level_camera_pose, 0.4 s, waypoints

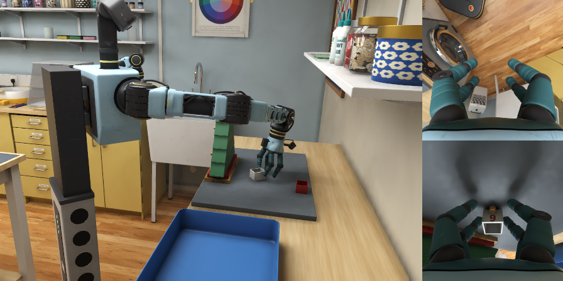R 227 490 1208, -22 97 -7, 31 0 -95, 47, tips 18 -32 131, 19 32 131, -19 26 133, -19 -26 133. L -349 336 1633, -1 100 0, -77 0 64, 50, tips 19 33 131, 19 -33 131, -19 -33 131, -19 33 131. Base. Camera 1417, 1 30 95, 100 -2 0
R557623552478597493531500405047t500500500i500500500m500500500r500500500 L413584658499600500423500564050t500500500i500500500m500500500r500500500 B500500500

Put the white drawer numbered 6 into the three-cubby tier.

R544602542483598487562500422048m500487497r500513497 L413584658499600500423500564049
